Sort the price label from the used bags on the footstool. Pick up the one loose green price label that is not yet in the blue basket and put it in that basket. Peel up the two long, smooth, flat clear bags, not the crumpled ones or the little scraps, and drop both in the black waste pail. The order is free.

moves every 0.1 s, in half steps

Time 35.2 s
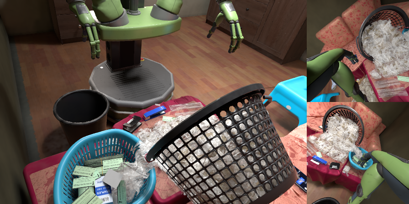C540 R449597440500600500550500413118t515472641i523610644m506610644e407474523 L579589460500600500450500587118t515527641i523390644m506390644e571478561

R500498502 L500498502
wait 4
Re510496499
hold
hold
hold
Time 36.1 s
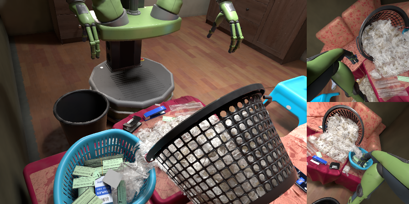C540 R449597440500600500550500413118t515472641i523610644m506610644e408474523 L579589460500600500450500587118t515527641i523390644m506390644e571478561

Re510498499
hold
hold
Re510496499
hold
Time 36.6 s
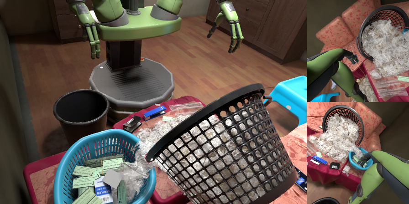C540 R449597440500600500550500413118t515472641i523610644m506610644e409473523 L579589460500600500450500587118t515527641i523390644m506390644e571478561

R502500502500502500500t500502501i500498500m500498500
R518508500500510500500t500507502i500492500m500492500
R536518501500522498500t500511502i500488500m500488500
R552530499500534500500t500511501i500488500m500488500
R564538500502544500500t500508503i500488500m500488500
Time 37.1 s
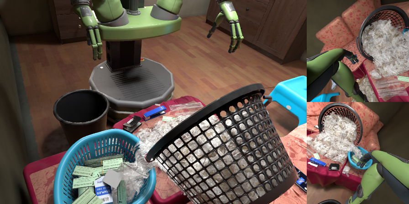C540 R453600440501600500542500409101t515483643i523599644m506599644e412473519 L579589460500600500450500587118t515527641i523390644m506390644e571478561

R570542500502548500500t500511501i500488500m500488500
R572544501502550500500t500510500i500488500m500488500
R574544501500550500500t500511499i500488500m500488500e534526407
R576544501500550500500t500502499i500488500m500488500
R574544501500550500500t500499497i500489500m500489500
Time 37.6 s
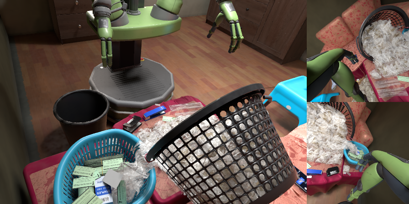C540 R467609440501600501509501400072t515493646i523580644m506581644e418477503 L579589460500600500450500587118t515527641i523390644m506390644e571478561

R576544499500550500500t500505498i500495500m500495500
R576544501500550500500t500508501i500497500m500496500
R576544499502550498500t500512502
R574544499502550498500t500507501m500499500
R574544499502550498500t500508502i500493499m500496499
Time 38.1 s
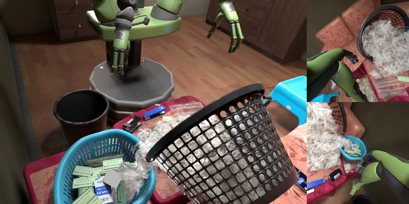C540 R482618439502600502474502403055t515504645i523574644m506573644e431486483 L579589460500600500450500587118t515527641i523390644m506390644e571478561

R574544499500550500500t500502500i500499500m500499500
R574546501500550500500t500503501i500498500m500499500
R574546499500550500500t500513501i499494498m500497499
R576546499502550500500t500502500i500502500m500501500
R576544499502550500500
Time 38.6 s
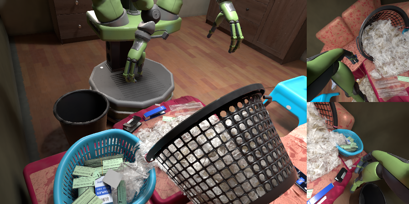C540 R497627439503600502443503418040t515514647i523567642m506570643e449497470 L579589460500600500450500587118t515527641i523390644m506390644e571478561

R576544499502548500500m500503501
R574544501500548500500
R574544499500550500500
R574544499500550498500
R574546499502550498500
